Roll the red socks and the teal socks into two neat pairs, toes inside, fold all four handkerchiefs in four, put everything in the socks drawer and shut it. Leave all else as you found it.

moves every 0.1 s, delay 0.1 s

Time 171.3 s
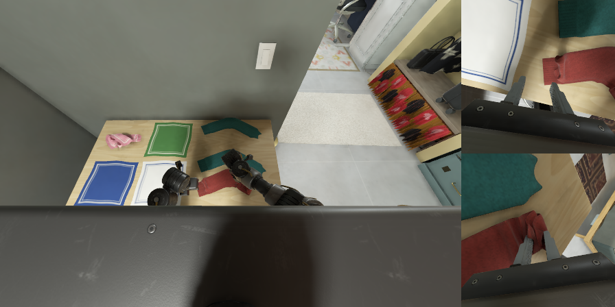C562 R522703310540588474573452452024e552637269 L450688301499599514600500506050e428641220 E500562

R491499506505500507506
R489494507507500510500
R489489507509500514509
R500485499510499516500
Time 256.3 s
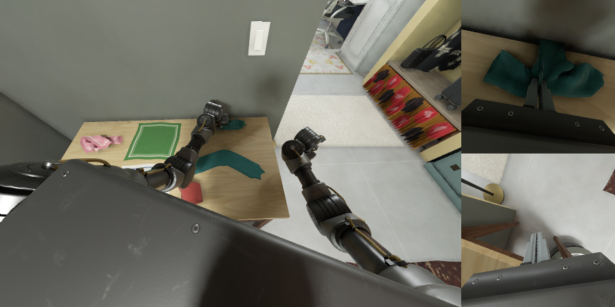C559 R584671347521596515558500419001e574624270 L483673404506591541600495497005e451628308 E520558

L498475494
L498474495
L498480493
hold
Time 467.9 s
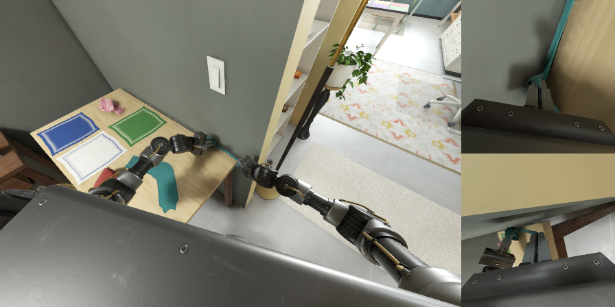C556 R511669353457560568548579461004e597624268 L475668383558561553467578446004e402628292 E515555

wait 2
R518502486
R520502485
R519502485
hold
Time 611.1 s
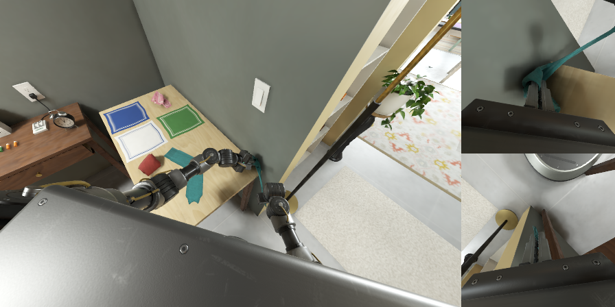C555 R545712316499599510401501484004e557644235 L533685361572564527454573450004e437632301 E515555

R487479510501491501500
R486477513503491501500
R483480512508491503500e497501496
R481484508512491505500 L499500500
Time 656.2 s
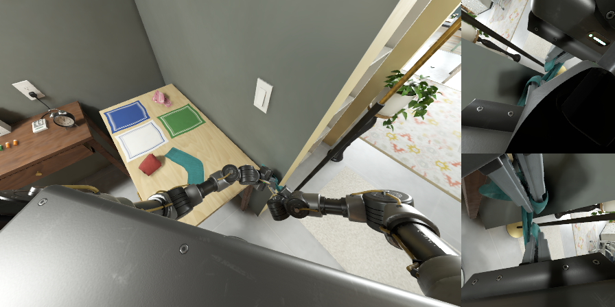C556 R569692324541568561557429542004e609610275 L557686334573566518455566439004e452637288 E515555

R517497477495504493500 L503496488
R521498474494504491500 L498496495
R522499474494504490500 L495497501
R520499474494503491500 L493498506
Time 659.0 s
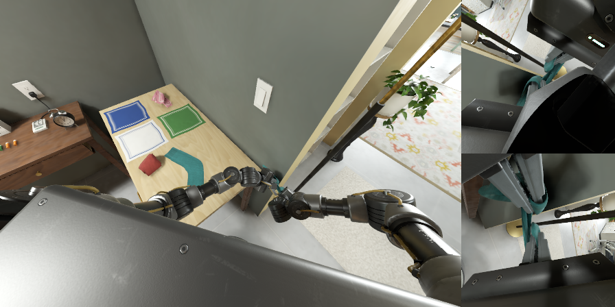C556 R570692323541568561557429541004e610610275 L559686332573566518456566439004e452637286 E515555

R509498485497501497500 L512496477
R517497476495503493500 L505496486
R522498472495504491500 L499496493e499496510
R522498472495504491500 L496497499
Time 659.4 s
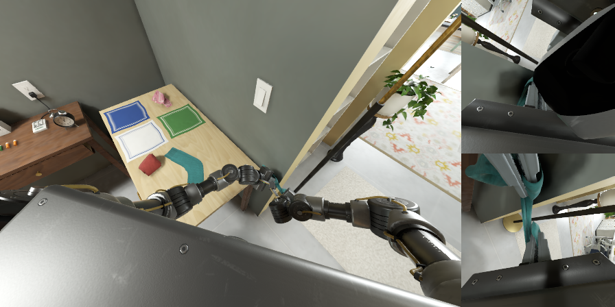C556 R574691319548567556554427542004e612613271 L556686335575565515454566441004e451636290 E515555

R522500472493504491500 L493498504
R521501472493503491500 L492498507
R520502472494502492500 L493498505
R518502473494501493500 L496497503
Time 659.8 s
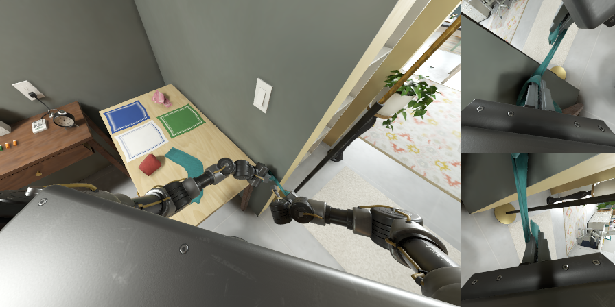C556 R580690314557565550550424542004e613616265 L553686338576564511452566442004e449635293 E515555

L499497500
R513503478 L502498497
hold
hold
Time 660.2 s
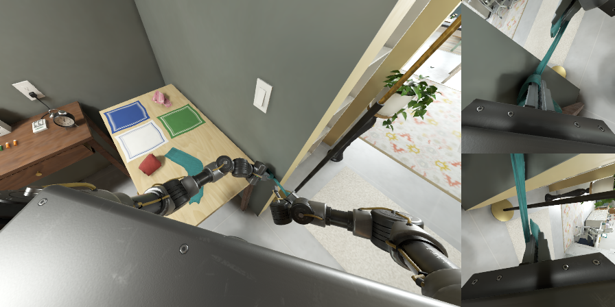C556 R580690314558565549549424542004e613617264 L552686339576564511452566442004e449634294 E515555

R513504479
hold
hold
R511504480496499497500 L504498494
R505505485498497501500 L510498486
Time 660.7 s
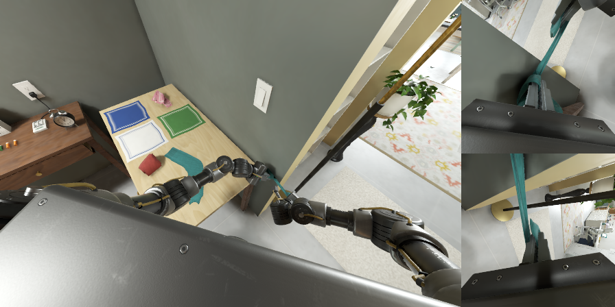C556 R580690314558565549549424542004e613617264 L552686339576564511452566442004e449634294 E515555

R498505492500495504500 L518498476
R493505496501494506500 L523497471
R490505499502494507500 L523497469
R489504501502494508500 L523498466
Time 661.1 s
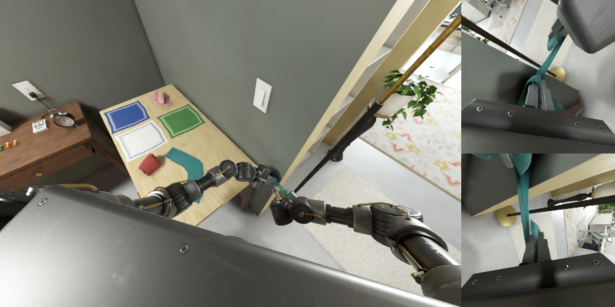C556 R576691317550566555553426541004e612613271 L557686334575565514453566441004e451636290 E515555

R489502501502495507500 L524497463
R492500499502496506500 L525497461
R496500497 L524497461
R499500495 L522496465
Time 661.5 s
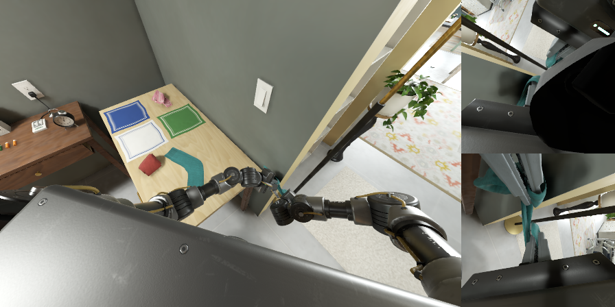C556 R573692320542568560556429542004e612609275 L560686330573566518456566440004e454637285 E515555

R500499494500499502500
hold
L519496468
hold
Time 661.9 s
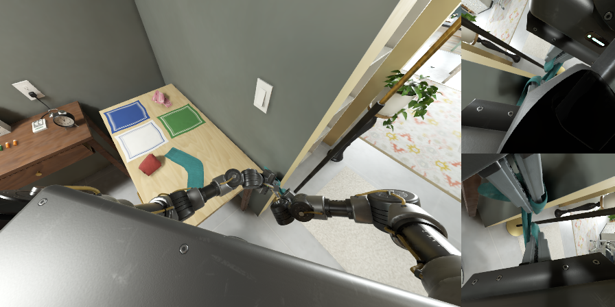C556 R572692320541569560557429542004e612608275 L561686329573566518456566439004e454638284 E515555

hold
R509498485498502497500 L512495477
R517498477496504493500 L505495486
R521498472495504491500 L500496493
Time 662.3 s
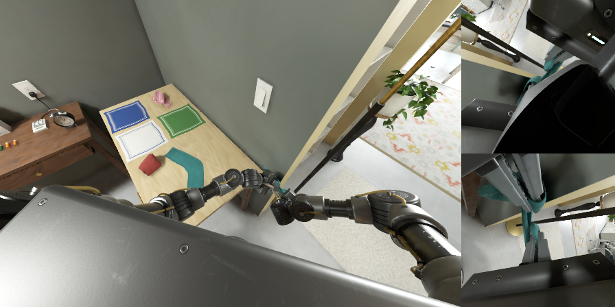C556 R574692318544568558556428542004e613611271 L560686330574565517455566440004e453637286 E515555

R522498472494504490500 L496497499
R522499473493503490500 L493498504
R521501472493503491500 L493498507
R519502473494502492500 L493498506
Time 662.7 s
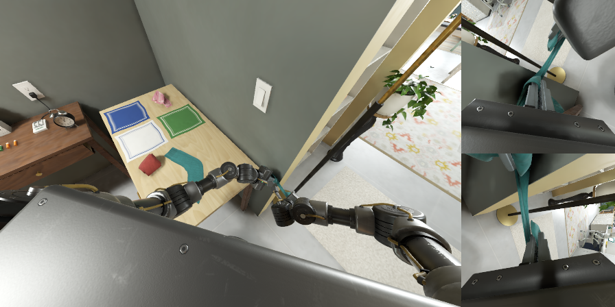C556 R580691314555566552551425542004e614615265 L556686334576564512453566442004e450635292 E515555

R517502474 L496497503
R515502477495500495500 L499497500
R513503478
R512504479
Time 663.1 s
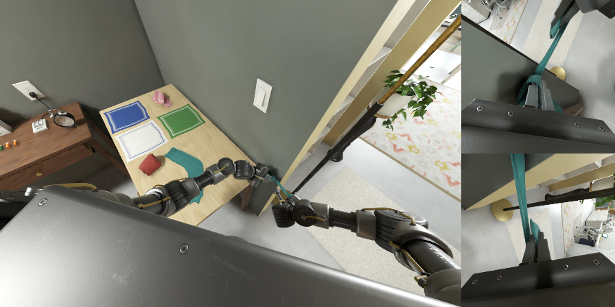C556 R582690312558565549549424542004e614616263 L554686337576564511452566442004e449635293 E515555

hold
hold
hold
hold
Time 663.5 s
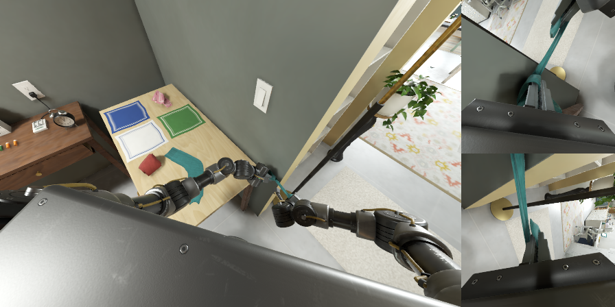C556 R582690312559564549549424542004e614616263 L554686337576564511452566442004e449635293 E515555

hold
R505505486498497501500 L511498486
R497505492500495505500 L519498475
R493505497501494506500 L522498470
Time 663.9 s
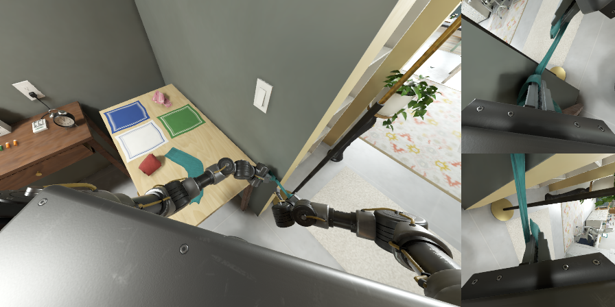C556 R581691313556565552550424541004e615615266 L556686335576564511452566442004e451635291 E515555

R490505499502494507500 L522498469
R489504501502494507500 L522498467
R489502502502495507500 L523498464
R492501500502496506500 L524497462
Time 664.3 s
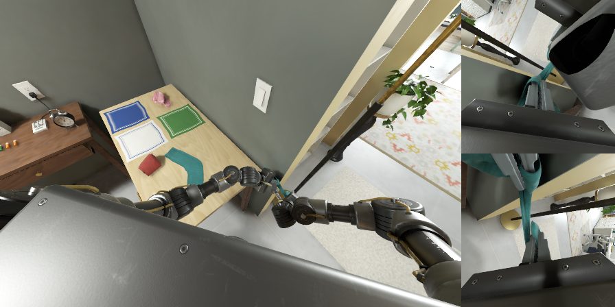C556 R576692317545568558555427542004e613610273 L560686330574565517455566440004e453637286 E515555

R495500497502498505500 L524496462e513501490
L522496465
R500499494500499501500
hold
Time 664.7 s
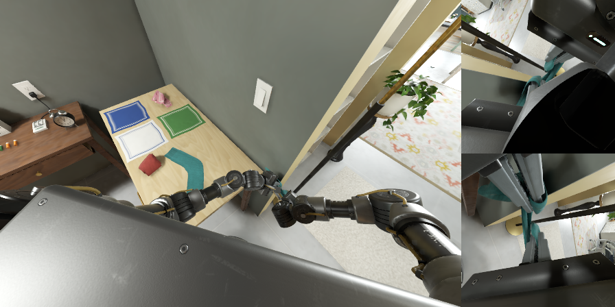C556 R573693318541568561557429541004e612608275 L562686328573566518456566439004e455638283 E515555

hold
hold
hold
R509499485498501497500 L511496477
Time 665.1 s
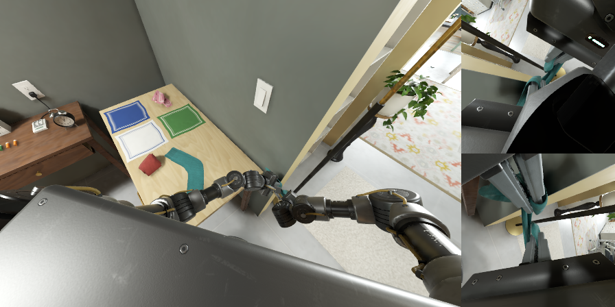C556 R574692318541568561557429541004e613608275 L562686328573566518456566439004e455638283 E515555

R517498477495503493500 L504496486
R522498472494504491500 L500496493
R523498472494504491500 L496497500
R522499472494504491500 L493498504
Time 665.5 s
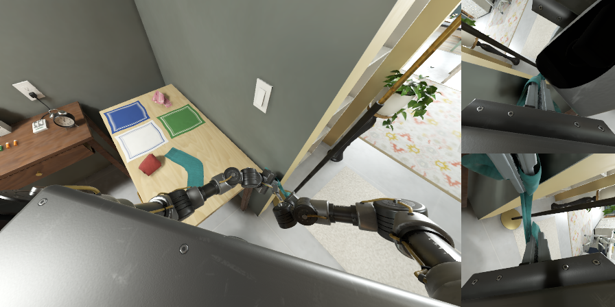C556 R579691314550567555553426542004e615613268 L559686331575565514454566441004e452637288 E515555

R521501472494503491500 L492498506
R519502472494502492500 L493497506
R517502473494501493500 L496498503
R515503475 L499498500
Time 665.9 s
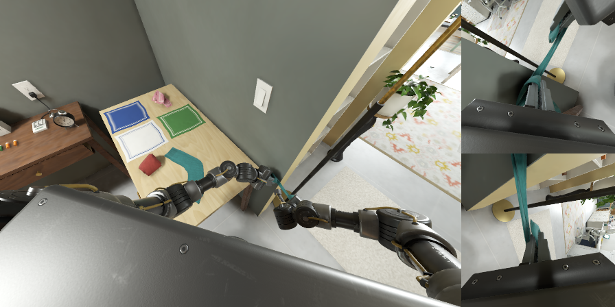C556 R583690310558565550550424542004e616616263 L556686334576564511452566442004e451635291 E515555

hold
L502498497
hold
hold
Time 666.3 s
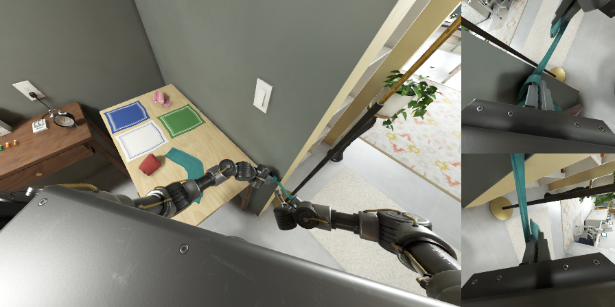C556 R584690310559564549549423542004e616616263 L555686335576564511452566442004e450635292 E515555

hold
hold
L503499496
hold
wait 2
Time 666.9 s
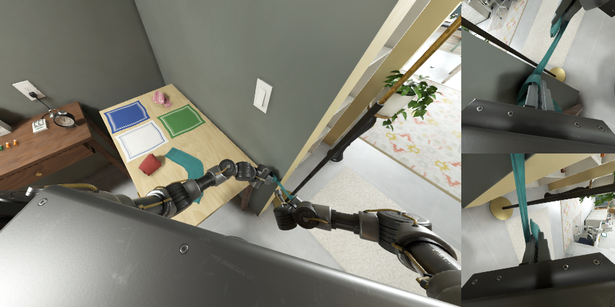C556 R584690310559564549549423542004e616616263 L555686335576564511452566442004e451635292 E515555

hold
R505504486497497501500 L510498485
R498505492500495505500 L518498475
R493505496501494507500 L523498470
R490505499502494507500 L523498469
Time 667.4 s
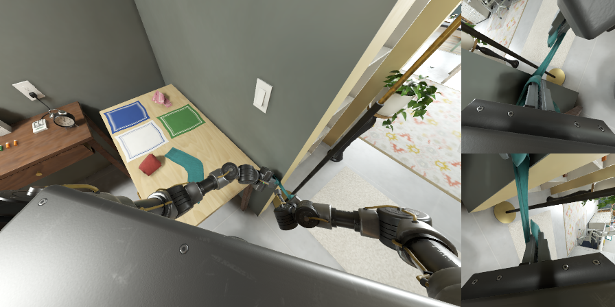C556 R580691313552566554552425541004e616612268 L559686331575565513453566442004e452637289 E515555

R489504501502494507500 L523498467
R489502502502495507500 L523497463
R491501500502496506500 L524497462
R495500496 L524496462
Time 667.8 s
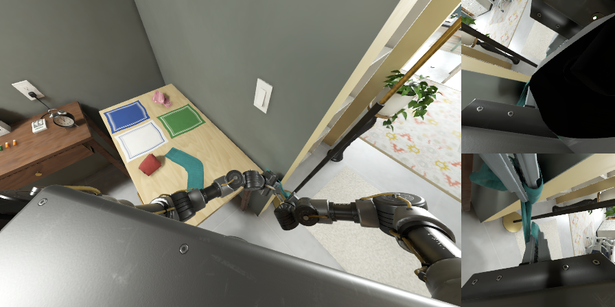C556 R576692316542568560556428542004e614608274 L563686326574565517455566440004e455638283 E515555

R499500495501499502500 L522496464
R500500494500499502500
R500499493
hold
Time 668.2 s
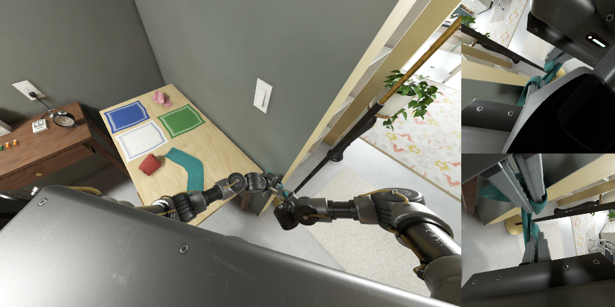C556 R575693316541568560557429542004e614607275 L564686326573566518456566439004e456638282 E515555

hold
hold
R509499485498501497500 L512497477
R517498478496503493500 L505496486
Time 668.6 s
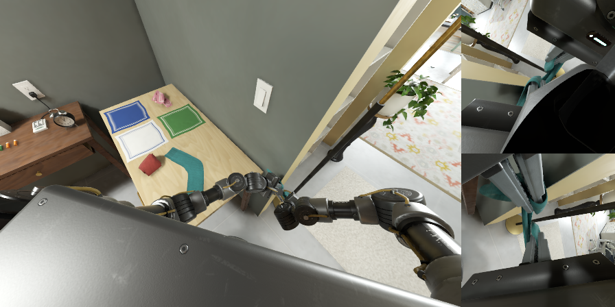C556 R576692315542568560556429542004e615608274 L563687326573566518456566440004e455638283 E515555

R522498473494505491500 L499496493
R523498472494504490500 L495497499
R522499472494503491500 L494498504
R521500472493503491500 L492498507
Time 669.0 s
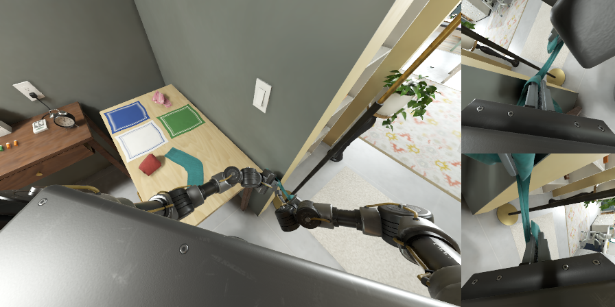C556 R582691311553566553552425542004e617613266 L559686330575564512453566442004e452636289 E515555

R520502472493502492500 L493498506
R517503473494501494500 L496498503
R515503475495500495500
hold
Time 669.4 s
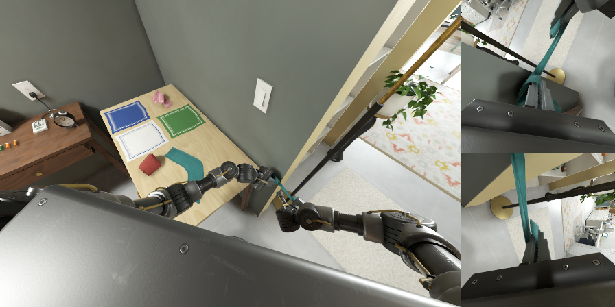C556 R585690308558565549549424542004e618615262 L557686333576564511452566442004e451636291 E515555

hold
hold
R511504480496498498500 L504498494
R505504486498497501500 L511498485
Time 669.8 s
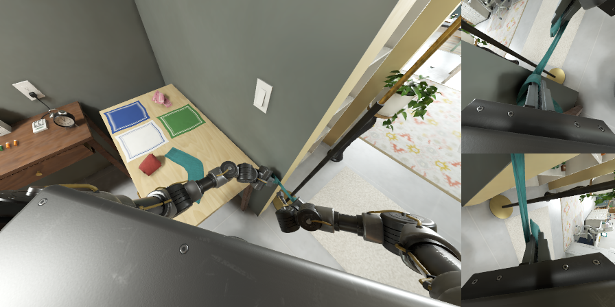C556 R585690308558565550549424542004e618615262 L557686333576564511452566442004e451636291 E515555

R498505492500495504500 L518498476
R492506496501494506500 L522498471
R489505499502494507500 L522498470e513505483
R489503501502495507500 L523497467
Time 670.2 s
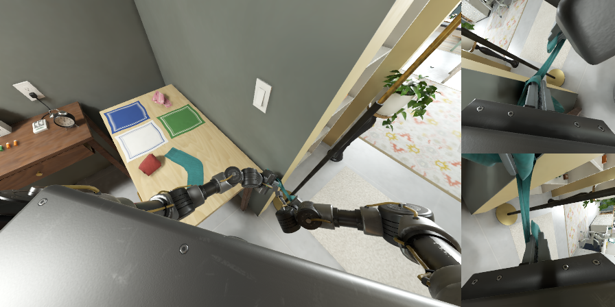C556 R581692311549566556553426541004e616610270 L562686327575565514454566441004e454637286 E515555

R489502502502495507500 L523497464
R492501500502496506500 L524497462
R496500497501497504500 L524496462
R498500494500499503500 L521496465
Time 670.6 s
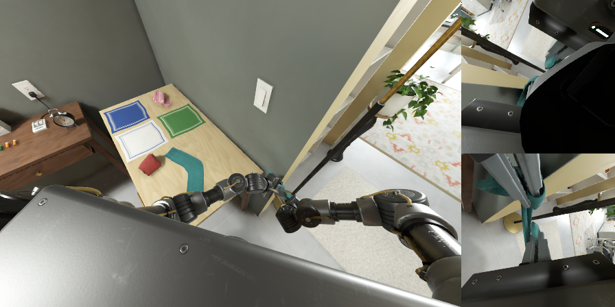C556 R577692314541568561556429542004e615606275 L565686324573566518456566440004e457638281 E515555

L519496468
hold
R501499493
hold
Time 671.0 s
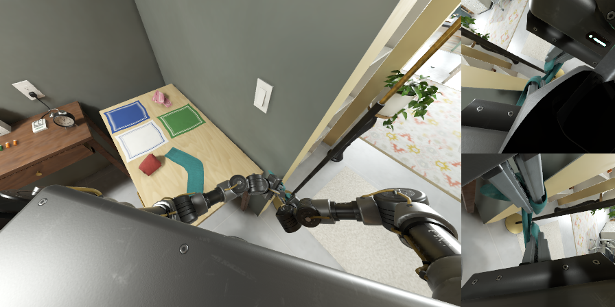C556 R577692314541568560557429542004e615606275 L566687323573566518456566439004e457638281 E515555

hold
R509498485498501497500 L511496478
R518498477496503493500 L504496486
R523498472495504491500 L499496493
R523498471494504491500 L496496500
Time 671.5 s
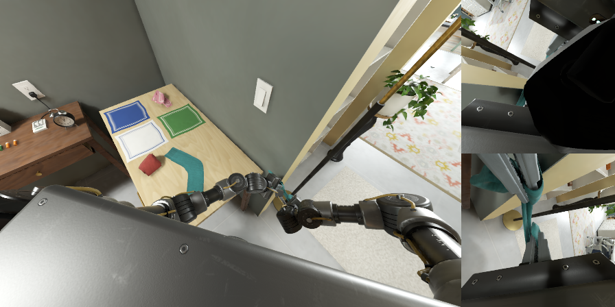C556 R581692311547568557554427542004e618610269 L564686325574565516454566441004e455638284 E515555

R522499471493504491500 L493497505
R522501470493503491500 L492498507
R521502470494501492500 L494499505
R518502472494500493500 L496498503
